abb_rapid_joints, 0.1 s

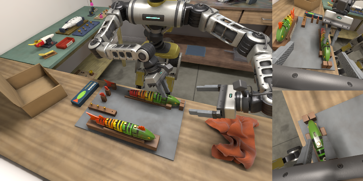R joints 74 3 -75 87 -109 74 0, 433 150 85, 12 46 -88, 98 -20 3, 26. L joints 81 52 -81 53 -28 96 -95, 508 276 165, -12 -92 -38, -99 13 0, 110. Torso joints 395. Base. Camera 899 217 595, -63 -29 -72, -34 94 -7
T_ROB_R: MoveAbsJ [74.0,3.3,-75.0,86.9,-109.2,74.2,0.5], vmax, fine, tool0;
T_ROB_R: g_MoveTo 25.6;
T_ROB_L: MoveAbsJ [80.6,52.5,-81.4,52.6,-27.9,96.0,-95.3], vmax, fine, tool0;
T_ROB_L: g_MoveTo 110.0;
Set_torso [394.6];
Set_base [0.0,0.0,0.0];

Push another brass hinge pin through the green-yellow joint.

T_ROB_R: MoveAbsJ [74.2,3.4,-74.8,87.0,-109.0,74.4,0.5], vmax, fine, tool0;
